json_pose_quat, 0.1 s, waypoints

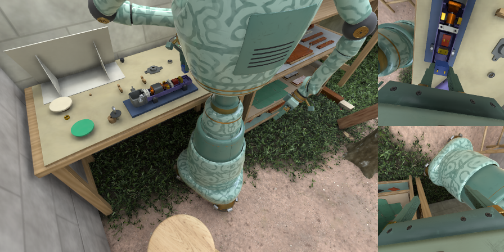R -23 -343 644, 11 44 -89, -53 78 32, 110. L 225 105 895, 1 0 -100, 98 21 1, 31. Base. Camera -528 354 1408, 60 -21 -77, -34 -94 -1
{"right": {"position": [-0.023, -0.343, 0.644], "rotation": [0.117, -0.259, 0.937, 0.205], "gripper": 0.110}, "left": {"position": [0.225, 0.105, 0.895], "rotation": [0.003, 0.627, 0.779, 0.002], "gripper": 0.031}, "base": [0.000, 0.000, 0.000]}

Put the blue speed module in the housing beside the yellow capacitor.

{"right": {"position": [-0.023, -0.343, 0.643], "rotation": [0.123, -0.262, 0.934, 0.209]}, "left": {"position": [0.225, 0.105, 0.888], "gripper": 0.025}}
